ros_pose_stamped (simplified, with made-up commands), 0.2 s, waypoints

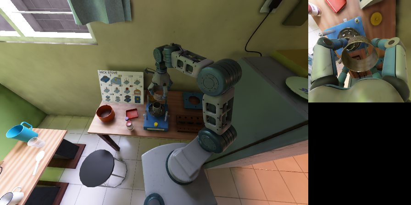R 502 10 247, 1 0 -100, 21 -98 0, 94, tips 0 -56 157, 57 0 158, 0 57 157, -56 0 158. Base. Head -11 52. Camera 13 149 770, 60 -12 -79, -19 -98 0
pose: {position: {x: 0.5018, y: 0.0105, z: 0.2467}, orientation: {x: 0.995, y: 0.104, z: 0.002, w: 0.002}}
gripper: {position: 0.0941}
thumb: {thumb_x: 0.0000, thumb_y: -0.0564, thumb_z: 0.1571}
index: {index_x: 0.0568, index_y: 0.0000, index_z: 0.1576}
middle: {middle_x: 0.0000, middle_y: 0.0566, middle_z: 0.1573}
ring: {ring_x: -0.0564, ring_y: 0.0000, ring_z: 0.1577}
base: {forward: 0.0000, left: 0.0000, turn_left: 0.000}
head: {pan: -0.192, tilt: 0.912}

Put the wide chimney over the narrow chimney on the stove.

pose: {position: {x: 0.4678, y: 0.0348, z: 0.2301}, orientation: {x: 0.996, y: 0.084, z: -0.002, w: 0.001}}
gripper: {position: 0.0793}
thumb: {thumb_x: 0.0000, thumb_y: -0.0420, thumb_z: 0.1550}
index: {index_x: 0.0328, index_y: 0.0000, index_z: 0.1537}
middle: {middle_x: 0.0000, middle_y: 0.0324, middle_z: 0.1533}
ring: {ring_x: -0.0333, ring_y: 0.0000, ring_z: 0.1539}
head: {pan: -0.190, tilt: 0.912}
